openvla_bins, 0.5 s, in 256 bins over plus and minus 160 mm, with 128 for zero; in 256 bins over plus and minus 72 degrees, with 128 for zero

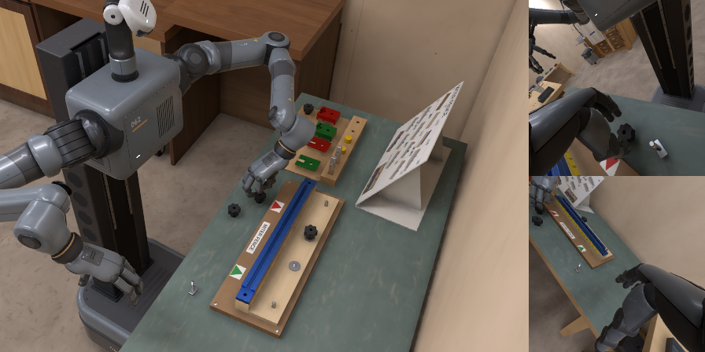R -329 232 1161, -6 71 70, 99 11 -2, 96, tips 17 -13 122, 29 106 123, 6 107 125, -18 107 121. L -12 33 1592, -6 71 70, 86 -32 39, 47, tips 17 -15 123, 26 -79 125, 6 -79 124, -13 -40 67. Camera 1179, 6 -71 -70

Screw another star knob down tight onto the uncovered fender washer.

128 128 128 128 128 128 255 128 128 128 128 128 128 128 128 128 128 128 128 127 143 142 127 128 128 125 128 128 128 128 128 128 128 128 128 128 128 128
